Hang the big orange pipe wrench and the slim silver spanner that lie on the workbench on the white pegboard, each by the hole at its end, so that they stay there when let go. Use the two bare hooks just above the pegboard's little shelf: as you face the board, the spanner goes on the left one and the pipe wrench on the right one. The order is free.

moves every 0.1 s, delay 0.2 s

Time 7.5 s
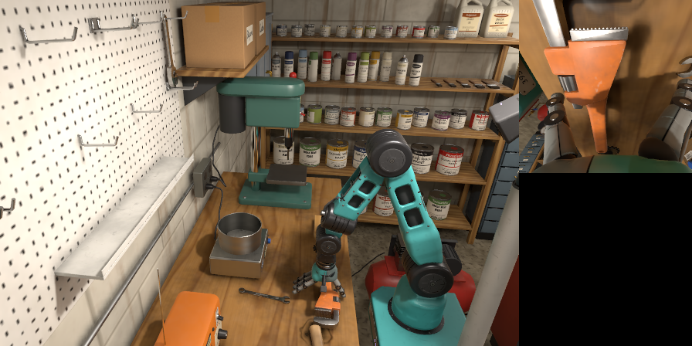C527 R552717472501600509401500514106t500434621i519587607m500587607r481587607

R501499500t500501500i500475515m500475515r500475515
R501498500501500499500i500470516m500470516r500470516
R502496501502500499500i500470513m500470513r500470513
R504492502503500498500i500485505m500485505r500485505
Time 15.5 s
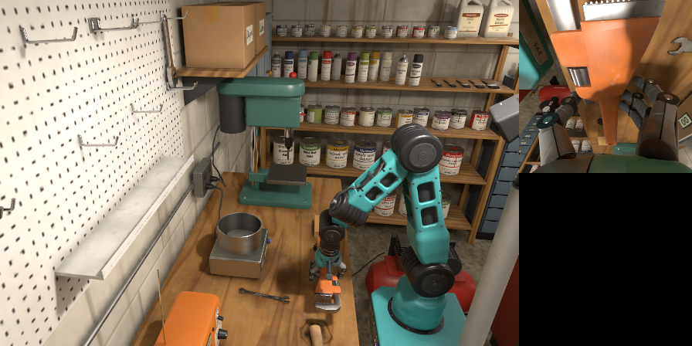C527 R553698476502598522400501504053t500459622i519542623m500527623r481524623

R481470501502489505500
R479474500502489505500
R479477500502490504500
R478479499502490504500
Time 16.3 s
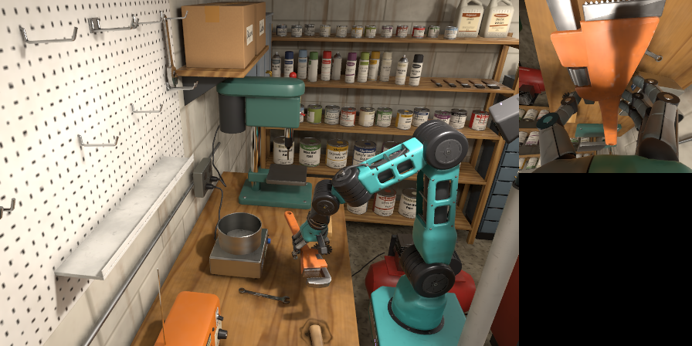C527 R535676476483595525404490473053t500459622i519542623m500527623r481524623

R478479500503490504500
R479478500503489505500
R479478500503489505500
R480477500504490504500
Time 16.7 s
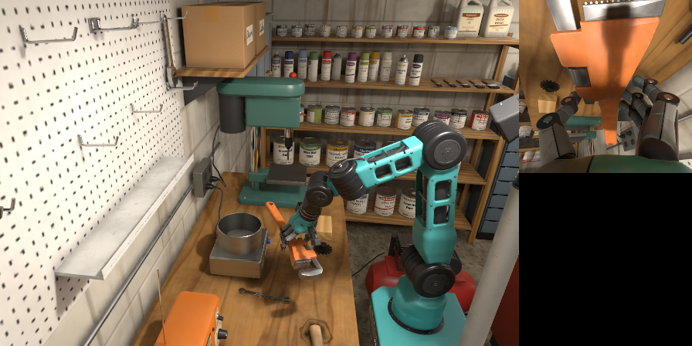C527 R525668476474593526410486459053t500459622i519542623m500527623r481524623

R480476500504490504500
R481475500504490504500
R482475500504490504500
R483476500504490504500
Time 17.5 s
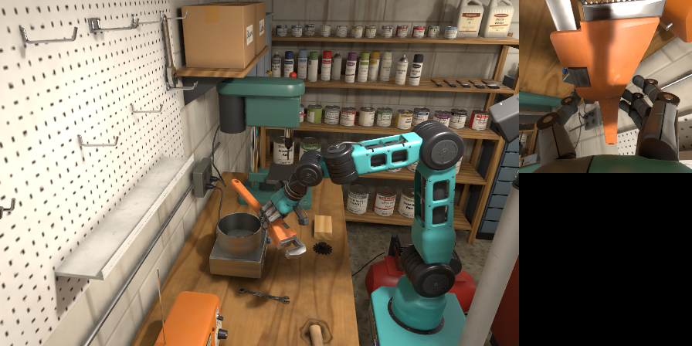C527 R509650476456586526427483434053t500459622i519542623m500527623r481524623

R486473501505491504500
R487473500505490504500
R487472500505490504500
R487471500506491504500
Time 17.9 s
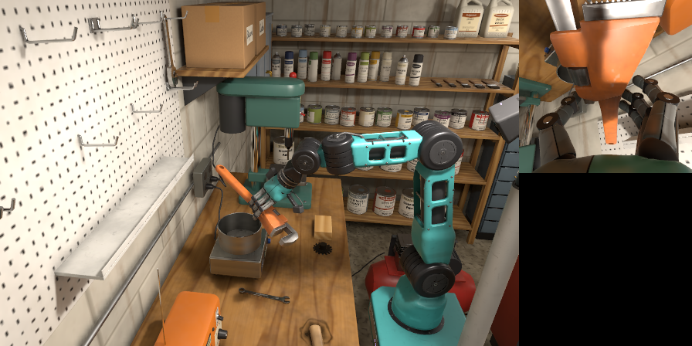C527 R502639476448581525438484423053t500459622i519542623m500527623r481524623

R488471501506491504500
R489472500506491504500
R490471501506491504500
R490471500506491504500
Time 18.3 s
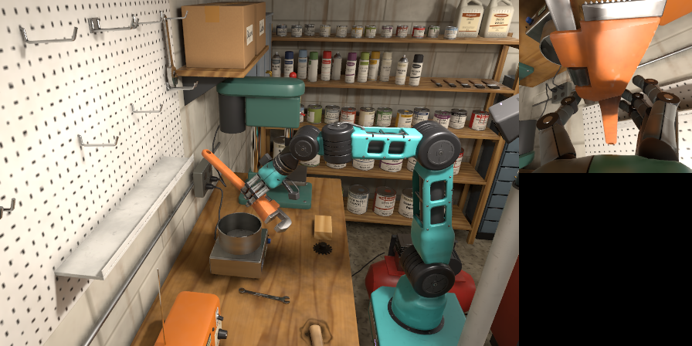C527 R496628477440576524450488414053t500459622i519542623m500527623r481524623

R491470501507491504500
R492470500507491504500
R493470501507491504500
R493471501506492504500
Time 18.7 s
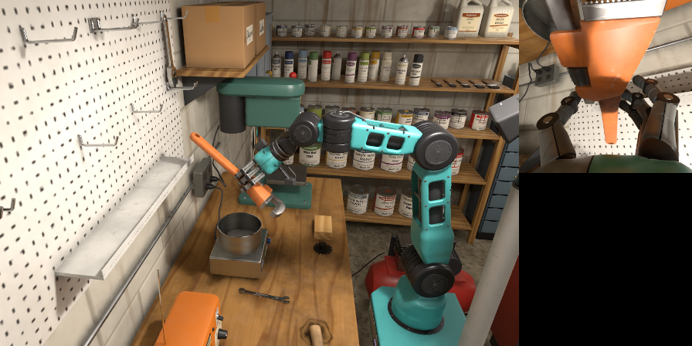C527 R491614477432570522464495407053t500459622i519542623m500527623r481524623

R494472500506492504500
R496475500506493503500i500480498m500481495r500482495
R497479500505495502500
R498485500503496502500
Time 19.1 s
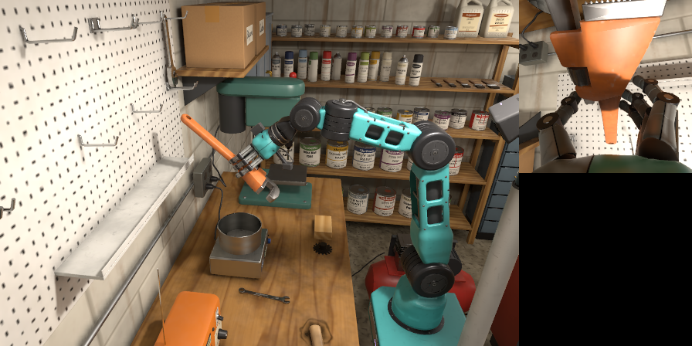C527 R488604477427565520474501403053t500459622i519542623m500527623r481524623

R499491500
R500495500501499501500
hold
R501498500
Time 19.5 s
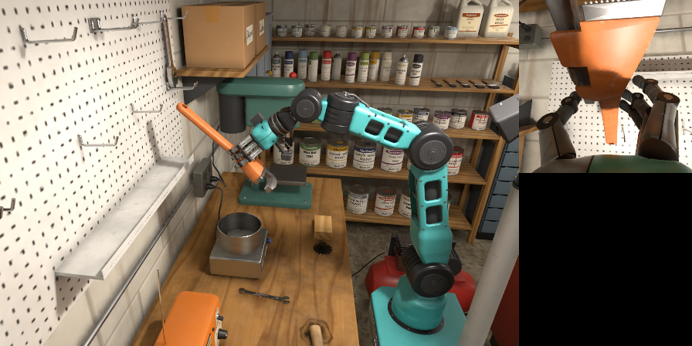C527 R487598477424562519480505402053t500459622i519542623m500527623r481524623

hold
hold
R500496497500500499500
R498494493
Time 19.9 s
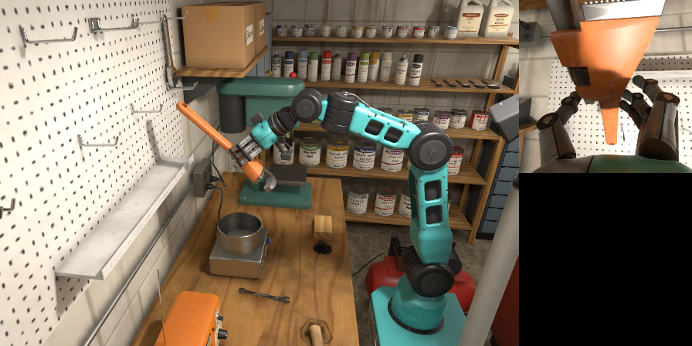C527 R486598477423562519480505402053t500459622i519542623m500527623r481524623

R495490487500500499500
R493487484500500498500
R491486483
R489487488499499498500
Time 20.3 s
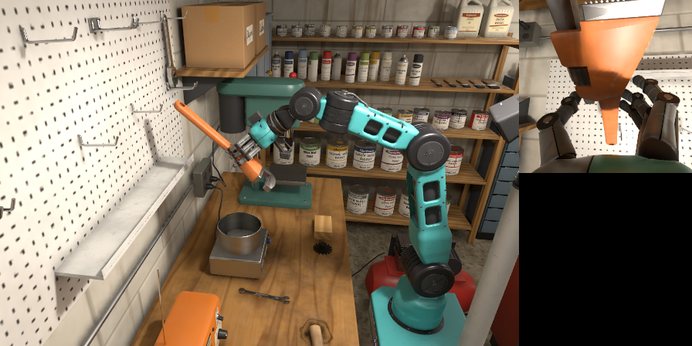C527 R485596474424562519480506402053t500459622i519542623m500527623r481524623

R489488493
R488490499
R490493500
R492498501
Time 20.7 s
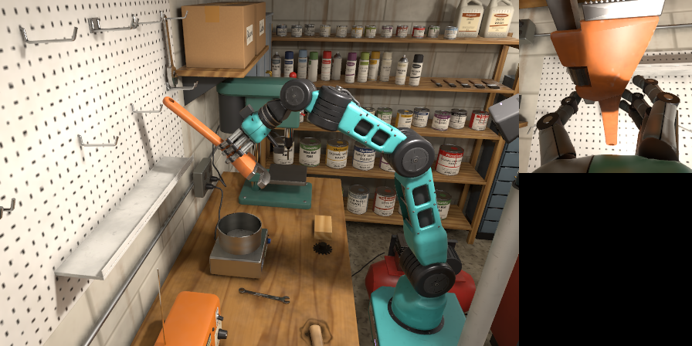C527 R481591469426565518481506402053t500459622i519542623m500527623r481524623

R496501501
R497504501
R498505501
R498506500
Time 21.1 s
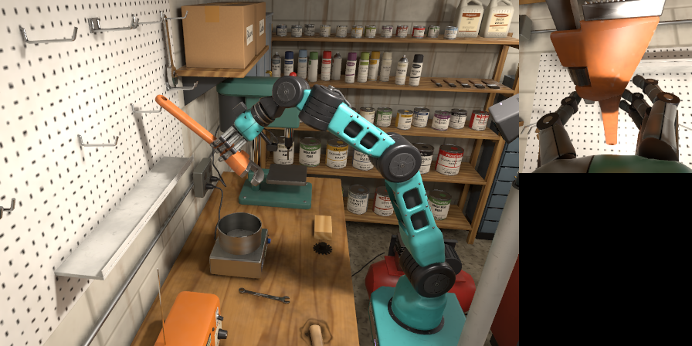C527 R477590469426565518481506402053t500459622i519542623m500527623r481524623

R498506501
R498506501500500501500
R497507502501500503500
R496507501501500504500
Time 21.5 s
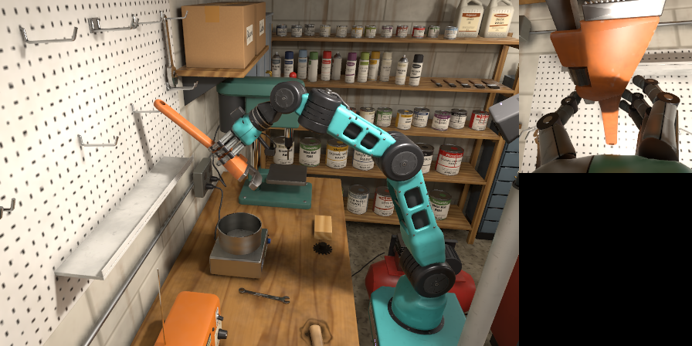C527 R475593469426565518481506402053t500459622i519542623m500527623r481524623

R494508501501500505500
R493508501501500506500
R493508501501500507500
R493508501501500507500
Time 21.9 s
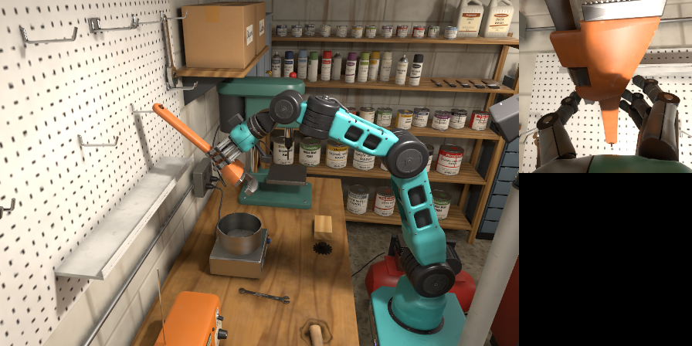C527 R473598470422559519481506402053t500459622i519542623m500527623r481524623

R493508501501500507500
R493507501501500507500
R492507502501500507500
R492507502501500507500
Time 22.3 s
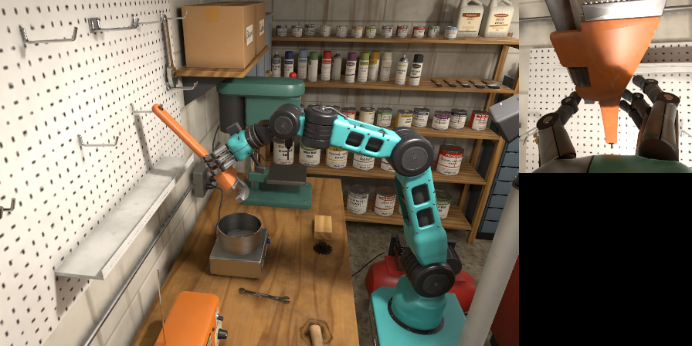C527 R469601470417552519480505402053t500459622i519542623m500527623r481524623

R492507501501500507500
R492506501501500507500
R491506502501500507500
R491506502501500507500
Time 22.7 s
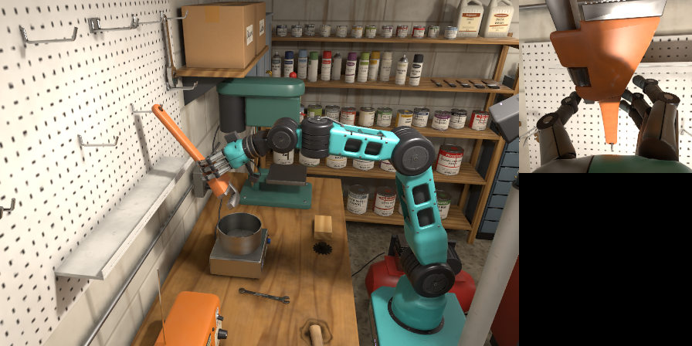C527 R466605471412543520480505402053t500459622i519542623m500527623r481524623

R491506501501500506500
R490506501501500506500
R489506501501500507500
R489505501501500507500
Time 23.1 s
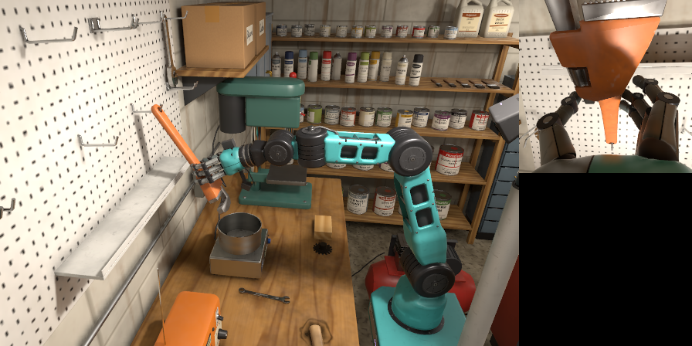C527 R462608472408534521479504402053t500459622i519542623m500527623r481524623

R489504502501500507500
R489505502501500507500
R488505502501500506500
R488505502501500506500
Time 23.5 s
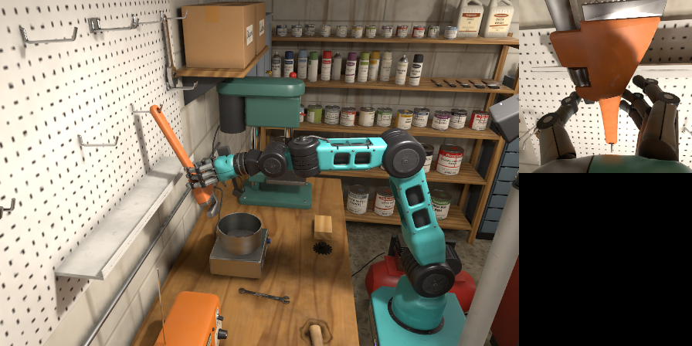C527 R457610472405524521479503402053t500459622i519542623m500527623r481524623

R490504502501500505500
R494503501
R497501500500500501500
hold
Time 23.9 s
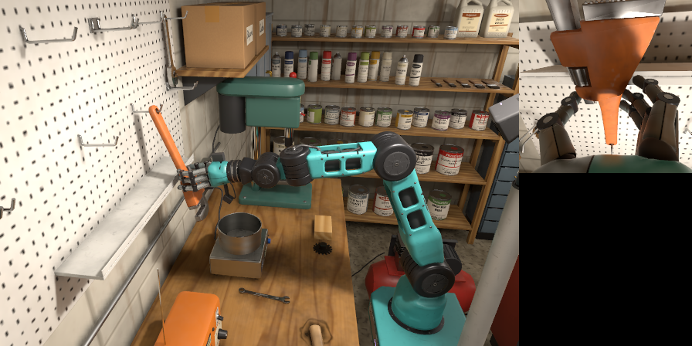C527 R452613473403515521479503402053t500459622i519542623m500527623r481524623

Ri500481498m500480495r500482496
hold
R500500500t500529495i500486499r500486497
Rt500525498i500491500m500487498r500498501
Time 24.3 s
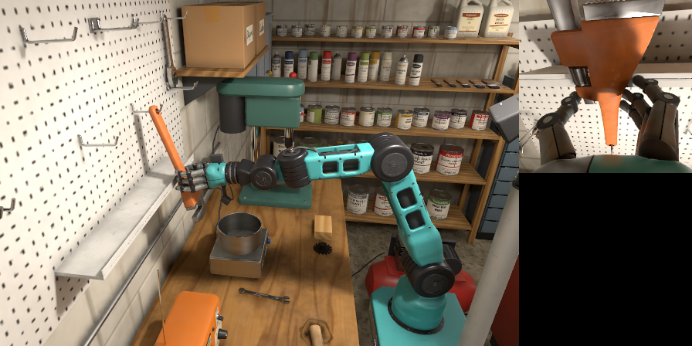C527 R451613473403514521479502402053t500459622i519542623m500527623r481524623

Rt500509503i500512501m500504503r500520503
R501500500t500489504i500528496m500522503r500543496
Rt500479501i500535490m500528500r500554486
Rt500477499i500528488m500528497r500544483
